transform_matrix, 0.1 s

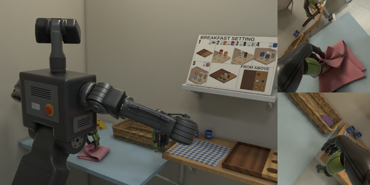R 422 -252 123, 1 1 -100, 96 28 1, 45, tips 15 17 124, 21 76 125, 4 77 125, -12 77 122, -27 79 109. L 364 138 42, 7 -27 -96, -26 92 -28, 0, tips 20 -49 121, 22 -66 125, 4 -44 124, -13 -52 121, -28 -54 109. Base. Camera -708 -872 707, 81 53 -23, 55 -83 2
right matrix: -0.277 0.961 0.007 0.422 0.961 0.277 0.009 -0.252 0.007 0.009 -1.000 0.123; gripper: 0.045; thumb: 0.015 0.017 0.124; index: 0.021 0.076 0.125; middle: 0.004 0.077 0.125; ring: -0.012 0.077 0.122; little: -0.027 0.079 0.109
left matrix: -0.963 -0.260 0.075 0.364 -0.271 0.924 -0.270 0.138 0.001 -0.280 -0.960 0.042; gripper: 0.000; thumb: 0.020 -0.049 0.121; index: 0.022 -0.066 0.125; middle: 0.004 -0.044 0.124; ring: -0.013 -0.052 0.121; little: -0.028 -0.054 0.109
base: 0.000 0.000 0.000

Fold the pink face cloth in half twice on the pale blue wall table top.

right matrix: -0.277 0.961 0.007 0.421 0.961 0.277 0.010 -0.252 0.007 0.009 -1.000 0.123
left matrix: -0.963 -0.260 0.075 0.364 -0.271 0.924 -0.269 0.138 0.001 -0.280 -0.960 0.042; thumb: 0.019 -0.070 0.109; index: 0.021 -0.052 0.120; middle: 0.005 -0.039 0.120; ring: -0.013 -0.054 0.122; little: -0.028 -0.055 0.109
